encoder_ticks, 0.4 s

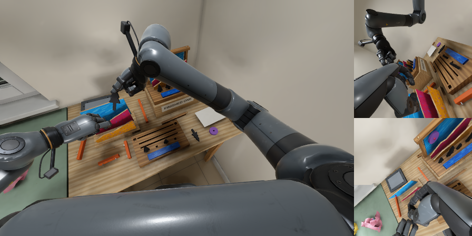R joints 51 19 -43 115 62 -87 133, 456 180 311, -34 86 -39, 56 -15 -81, 0, tips 15 37 122, 24 55 124, 6 45 64, -14 42 57. L joints -54 67 22 131 -61 28 87, 377 265 197, 50 -8 -86, -42 85 -33, 8, tips 17 -29 108, 25 -64 109, 6 -44 75, -13 -41 66. Torso joints 638. Base. Head -4 57. Camera 119 -5 639, 54 -4 -84, -8 -100 0
2633,2260,1564,3351,2756,1060,3567,0,15,37,122,24,55,124,6,45,64,-14,42,57,1436,2805,2293,3542,1356,2363,3042,8,17,-29,108,25,-64,109,6,-44,75,-13,-41,66,638,0,0,2048,1999,2702

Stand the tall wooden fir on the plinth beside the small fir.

2564,2326,1590,3432,2770,1126,3379,0,22,56,115,22,35,114,6,45,64,-13,43,56,1436,2715,2131,3536,1342,2236,3049,9,17,-29,108,26,-64,110,6,-44,75,-13,-41,67,638,0,0,2048,1999,2702
